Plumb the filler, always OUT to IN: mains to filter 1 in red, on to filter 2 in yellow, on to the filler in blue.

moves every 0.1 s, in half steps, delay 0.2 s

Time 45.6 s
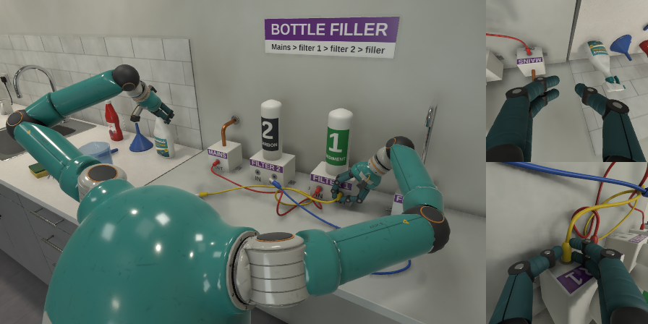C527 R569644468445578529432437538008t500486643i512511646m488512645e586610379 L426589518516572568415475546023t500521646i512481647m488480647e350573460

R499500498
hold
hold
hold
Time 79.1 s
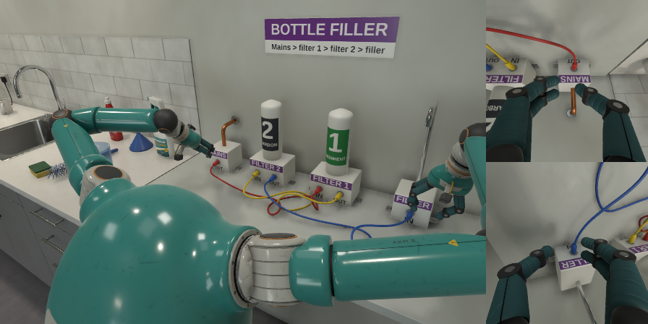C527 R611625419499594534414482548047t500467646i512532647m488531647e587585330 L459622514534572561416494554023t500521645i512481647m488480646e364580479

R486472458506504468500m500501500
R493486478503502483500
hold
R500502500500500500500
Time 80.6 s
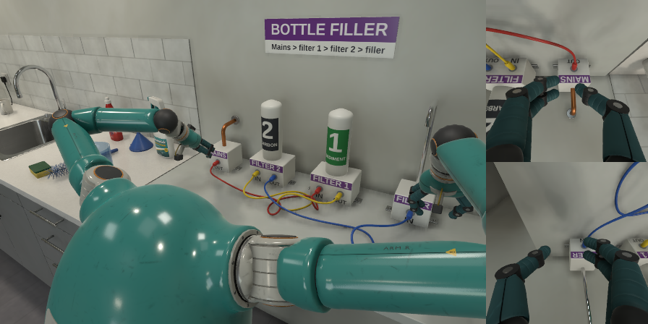C527 R609619409524590537414502552050t500466646i512533647m488533646e578575315 L459622514534572561416494554023t500521645i512481647m488480646e364580479

done
